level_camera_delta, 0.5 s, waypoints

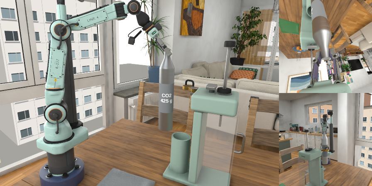R 107 44 786, 63 77 5, -8 0 100, 23. Camera 551, 0 26 97, 100 -1 0

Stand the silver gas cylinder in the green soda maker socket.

R563492457500500502477
